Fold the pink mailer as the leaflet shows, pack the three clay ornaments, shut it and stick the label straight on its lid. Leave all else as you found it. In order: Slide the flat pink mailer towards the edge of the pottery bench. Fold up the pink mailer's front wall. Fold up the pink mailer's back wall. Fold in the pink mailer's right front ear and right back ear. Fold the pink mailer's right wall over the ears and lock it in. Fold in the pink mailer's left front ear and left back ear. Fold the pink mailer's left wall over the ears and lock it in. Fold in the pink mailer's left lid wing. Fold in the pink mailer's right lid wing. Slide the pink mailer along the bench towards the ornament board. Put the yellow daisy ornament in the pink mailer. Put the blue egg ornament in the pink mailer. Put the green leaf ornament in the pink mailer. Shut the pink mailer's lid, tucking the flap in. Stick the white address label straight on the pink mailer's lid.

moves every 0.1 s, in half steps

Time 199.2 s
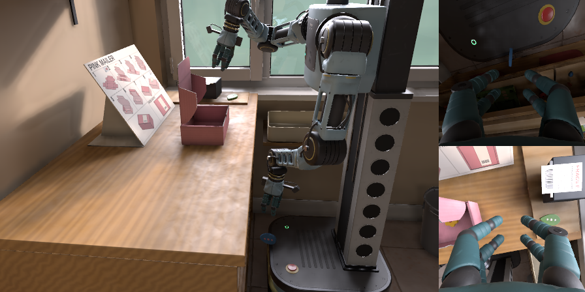C525 R502565580471595510531500595027t519478631i519522631m481522631r481478631e556549630 L547692520490599505459500409040t519528631i519472631m481472631r481528631e569598454

R502556498e500558500 L500556498e500558500
R502554498e500558500 L500554498e500558500
R502554498e500556500 L502556500e500558500
R502556498e500558500 L502558500e498558502
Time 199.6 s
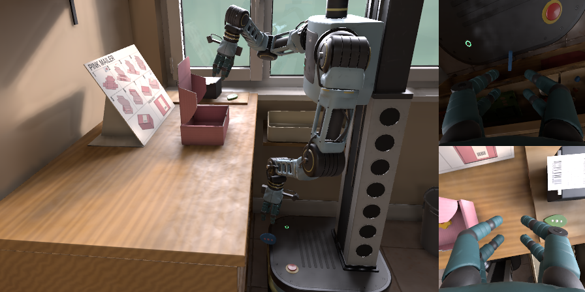C525 R502574580470595510531500595027t519478631i519522631m481522631r481478631e556558630 L547700520490599505459500409040t519528631i519472631m481472631r481528631e570607454

R502556498e500558500 L502558500e498558500
R502556498e500558500 L500556500e498558500
R502556498e500558500 L500556500e500558500
R502554498e500558500 L500554498e500558500
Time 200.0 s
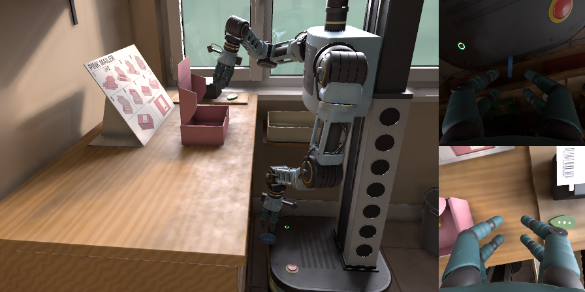C525 R502583580470595510531500595027t519478631i519522631m481522631r481478631e556566630 L547709520490599505459500409040t519528631i519472631m481472631r481528631e569616454

R502552500e498556500 L502552498e500558498
R502544500e496554499 L502544500e501558494
R502532498e493544497 L502534500e501546494
R502518498
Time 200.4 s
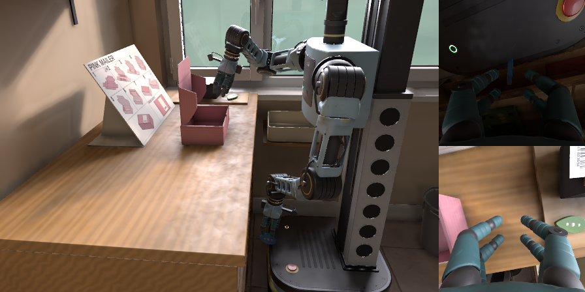C525 R502590580471595510531500595027t519478631i519522631m481522631r481478631e556575630 L547716520490599505459500409040t519528631i519472631m481472631r481528631e570625453

hold
hold
hold
L500504500500500498500t500498500i500501500m500501500r500499500
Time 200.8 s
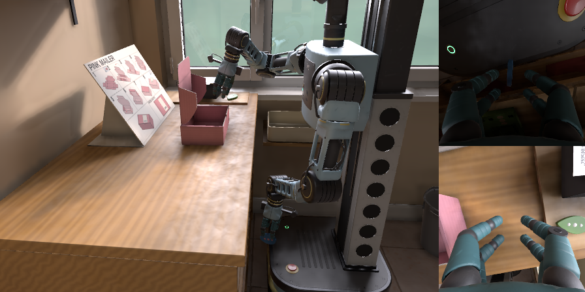C525 R502591580471595510531500595027t519478631i519522631m481522631r481478631e555576630 L547718520490599505459500409040t519528631i519472631m481472631r481528631e570626453

L495520505497508494500t500494500i500505500m500505500r500495500
L492536512494514491500
L492544512494514491500i500505500m500505500r500495500
L495540507t500497499i500504499m500504499r500496499
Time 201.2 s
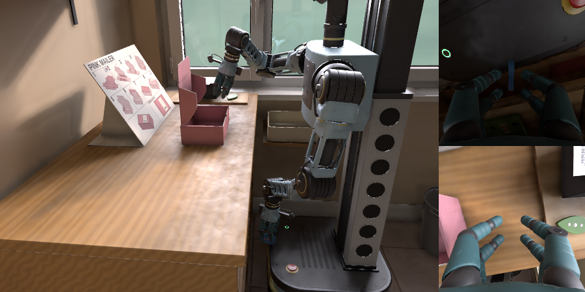C525 R502591580471595510531500595027t519478631i519522631m481522631r481478631e555576630 L546723522495600502453500411030t519522631i519477631m481477631r481523631e567626458

L498538502t500500499i500502500m500501500r500499500
L500534500
L500524500
hold
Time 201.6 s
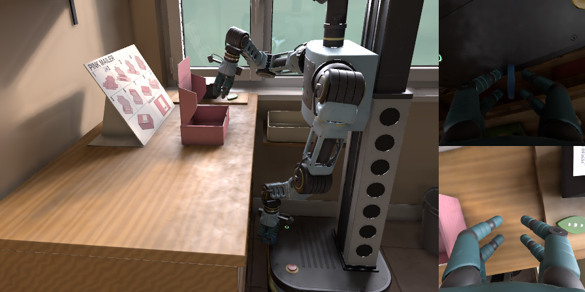C525 R502591580471595510531500595027t519478631i519522631m481522631r481478631e555576630 L546728522495600502453500412028t519522630i519478631m481478631r481522631e566626463

hold
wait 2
Lt500497500i500504500m500505500r500496500
hold
Lt500497500i500504500r500496500
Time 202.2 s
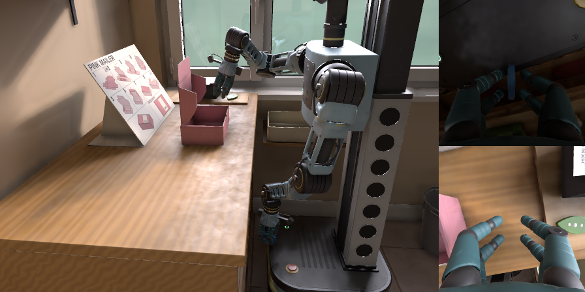C525 R502591580471595510531500595027t519478631i519522631m481522631r481478631e555576630 L546728522495600502453500412023t519520630i519481631m481481631r481520631e566625463

Lt500497500i500504500m500505500r500496500
Lt500497500i500504500m500505500r500496500
Lt500497500i500504500r500496500
Lt500497500i500504500m500505500r500496500
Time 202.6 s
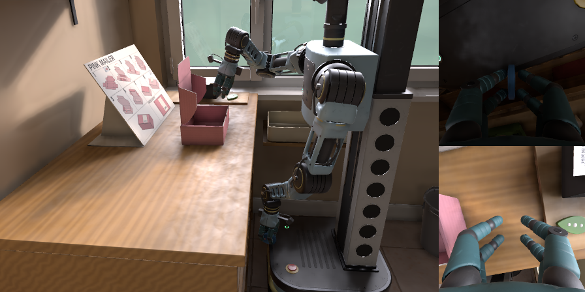C525 R502591580471595510531500595027t519478631i519522631m481522631r481478631e555576630 L546728522495600502453500412015t519516630i519485631m481486631r481515631e566625463

Lt500497500i500504500m500505500r500496500
Lt500497500i500504500r500496500
Lt500497500i500504500m500505500r500496500
Lt500497501i500504500m500499500r500501500
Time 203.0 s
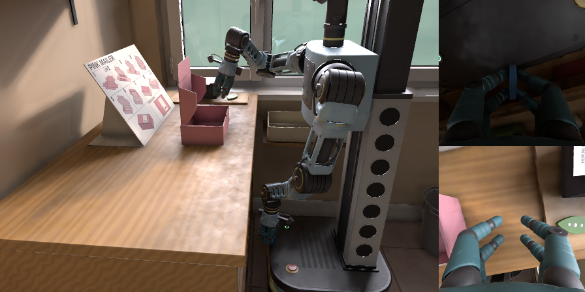C525 R502591580471595510531500595027t519478631i519522631m481522631r481478631e555576630 L546728522495600502453500412009t519513631i519489631m481489632r481513631e566625463

Lt500501501i500501500m500501500r500499500
Lt500496498i500508496m500510495r500491496
Lt500491495i500516492m500518491r500482492
Lt500486493i500521489m500523488r500477488
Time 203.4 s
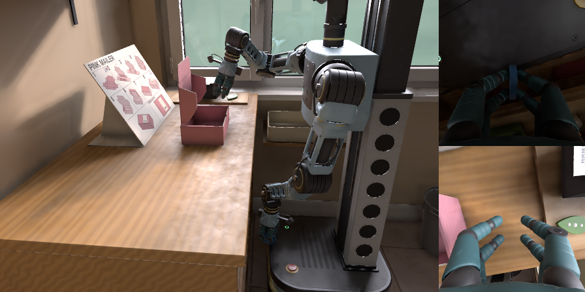C525 R502591580471595510531500595027t519478631i519522631m481522631r481478631e555576630 L546728522495600502453500412005t519512630i519491630m481491630r481512631e566625463

Lr500478489
Lt500488495m500521489
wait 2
R502496498 L500498498
R502488498e500490500 L502490498e500490498
R502476498e500476500 L502476498e500478498
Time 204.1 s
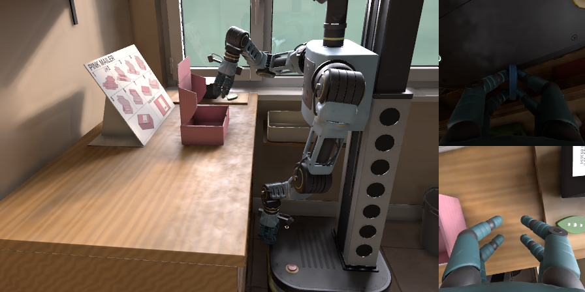C525 R502591580471595510531500595027t519478631i519522631m481522631r481478631e555576629 L546727522495600502453500412005t519512630i519491630m481491630r481511630e566625463

R502460498e502460502 L502462500e500462500
R502446498e500450500 L500448500e500452498
R502434500e496444499 L500434500e500446492
R502432498e495442497 L500430500e500444490
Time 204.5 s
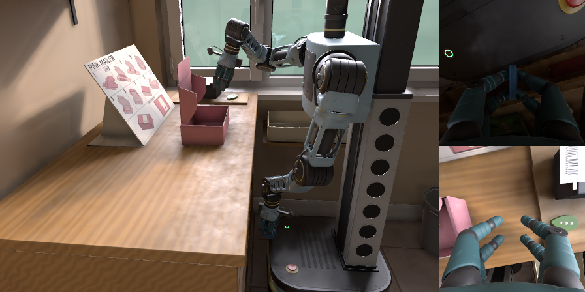C525 R502583580470595510531500595027t519478631i519522631m481522631r481478631e555569629 L546719522495600502453500412005t519512630i519491630m481491630r481511630e566619463

R502434498e498442498 L500434498e501444494
R502438498e498442498 L502440498e500442498
R502440500e500442500 L502440498e500442500
R502440500e500442500 L502440500e500440500
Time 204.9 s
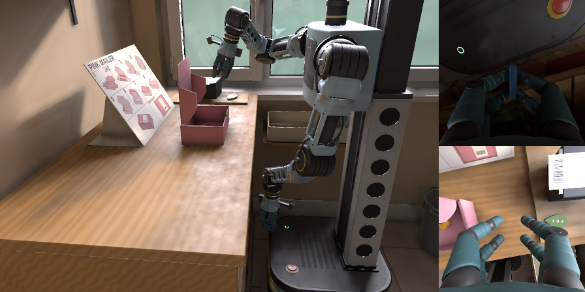C525 R502573580471595510531500595027t519478631i519522631m481522631r481478631e554560629 L546709522495600502453500412005t519512630i519491630m481491630r481511630e566610462

R502442498e502442500 L500442500e500440502
R502442498e500442500 L500442500e500440502
R502440498e500442500 L500442500e500442502
R502440498e500442500 L500440498e500442498
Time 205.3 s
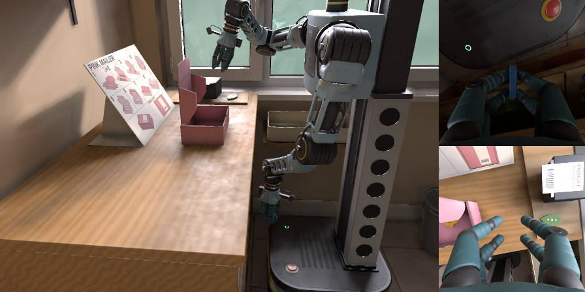C525 R502564580471595510531500595027t519478631i519522631m481522631r481478631e554551629 L546701522495600502453500412005t519512630i519491630m481491630r481511630e566601462

R502440498e500442500 L502442498e500442500
R502442498e502442500 L502442498e498442500
R502442498e502442500 L502442500e498442502
R502442498e500442500 L500442500e498442502
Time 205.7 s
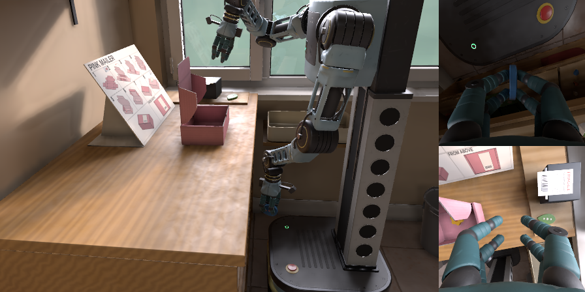C525 R502555580471595510531500595027t519478631i519522631m481522631r481478631e554542629 L546692522495600502453500412005t519512630i519491630m481491630r481511630e566592462

R502442498e500444500 L500442500e500442502
R502442498e502444500 L500444500e500442502
R502448498e504446501 L502450500e499442506
R502460498e507452503 L502460498e498446511
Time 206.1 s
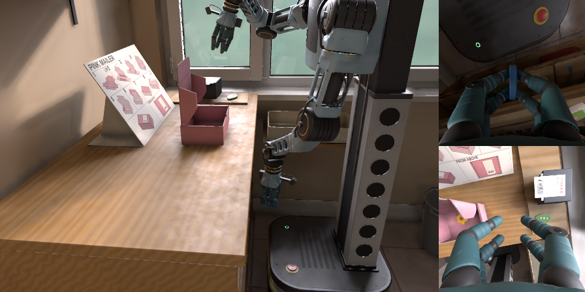C525 R502547580470595510531500595027t519478631i519522631m481522631r481478631e554533629 L546683522495600502453500412005t519512630i519491630m481491630r481511630e566583462

R502474498 L502474498e498462511
hold
L500494500
hold
hold
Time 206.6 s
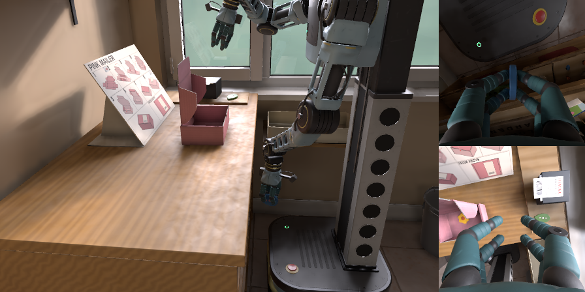C525 R502545580471595510531500595027t519478631i519522631m481522631r481478631e555529630 L546681522495600502453500412005t519512630i519491630m481491630r481511630e566579463

hold
hold
Le477496496
Le458492494
Le440488495
